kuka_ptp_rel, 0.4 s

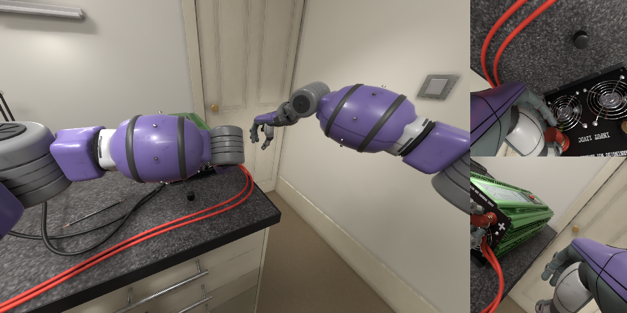R joints 126 33 -80 74 79 -52 11, 709 -87 127, 23 10 -97, 81 53 25, 29, tips 15 25 124, 24 70 126, 6 69 125, -10 40 66. L joints 130 23 -96 100 41 -84 -64, 659 74 116, 92 40 -1, -13 31 94, 24, tips 16 -26 124, 24 -65 125, 5 -65 125, -10 -42 57. Torso joints 340. Base. Head 0 29. Camera 201 0 347, 88 0 -48, 0 -100 0

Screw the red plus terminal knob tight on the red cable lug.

R: PTP_REL {A1 -0.14, A2 0.05, A3 -0.04, A4 0.02, A5 -0.01, A6 0.12, A7 -0.02}
R: GRIP(29.5)
L: PTP_REL {A1 -16.87, A2 11.60, A3 10.01, A4 10.78, A5 -33.60, A6 17.04, A7 39.06}
L: GRIP(14.7)
L: SET_thumb({thumb_x -1.5, thumb_y -5.2, thumb_z 0.0})
L: SET_index({index_x -1.2, index_y 3.1, index_z 0.1})
L: SET_middle({middle_x 1.2, middle_y 4.6, middle_z 0.0})
L: SET_ring({ring_x 0.1, ring_y 2.2, ring_z 6.8})
SET_torso({t1 1.0})
